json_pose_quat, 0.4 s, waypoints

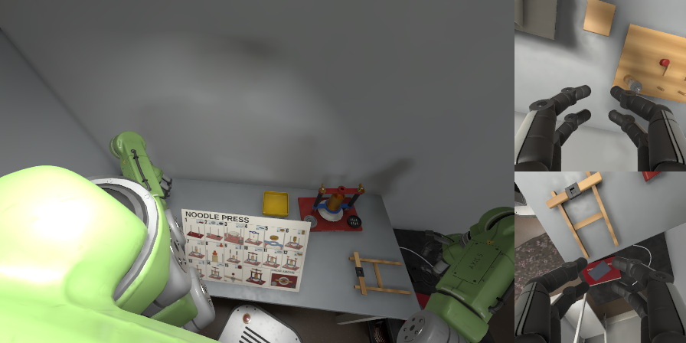R 511 -360 190, 0 0 -100, 100 -2 0, 31, tips 18 -24 147, 18 23 147, -18 23 147, -18 -23 146. L 310 584 184, 1 -1 -100, -57 82 -1, 24, tips 18 20 147, 18 -20 147, -18 -20 147, -18 20 146. Base. Head 28 50. Camera 101 37 847, 56 30 -77, 47 -88 0
{"right": {"position": [0.511, -0.360, 0.190], "rotation": [0.001, -0.713, -0.701, 0.000], "gripper": 0.031, "thumb": [0.018, -0.024, 0.147], "index": [0.018, 0.023, 0.147], "middle": [-0.018, 0.023, 0.147], "ring": [-0.018, -0.023, 0.146]}, "left": {"position": [0.310, 0.584, 0.184], "rotation": [0.001, -0.297, 0.955, -0.007], "gripper": 0.024, "thumb": [0.018, 0.020, 0.147], "index": [0.018, -0.020, 0.147], "middle": [-0.018, -0.020, 0.147], "ring": [-0.018, 0.020, 0.146]}, "base": [0.000, 0.000, 0.000], "head": [0.488, 0.875]}

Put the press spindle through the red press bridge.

{"right": {"position": [0.511, -0.359, 0.190], "index": [0.018, 0.024, 0.147], "middle": [-0.018, 0.023, 0.146], "ring": [-0.018, -0.024, 0.146]}, "left": {"position": [0.272, 0.659, 0.152], "rotation": [0.002, -0.400, 0.916, -0.001], "gripper": 0.025, "index": [0.018, -0.020, 0.146], "middle": [-0.018, -0.021, 0.146]}, "head": [0.486, 0.875]}
